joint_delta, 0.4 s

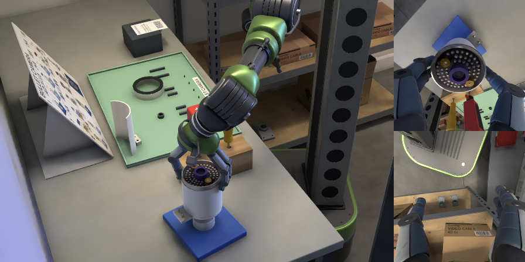R joints 20 -11 38 -22 -58 -30, 115 -247 655, 6 16 -99, 91 40 12, 126, tips 0 -75 146, 12 74 147, -12 74 147. L joints 70 31 61 39 -88 94, 340 734 1027, -1 1 -100, 96 -27 -1, 81, tips 0 48 144, 12 -50 146, -12 -50 146. Torso joints 839. Base. Camera 298 1639 1902, 4 -77 -63, -100 -1 -4

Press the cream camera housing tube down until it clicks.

R497497506502496501500i500500500m500500500 L502499502503492496486t500465494i500530497m500530497 B500500500
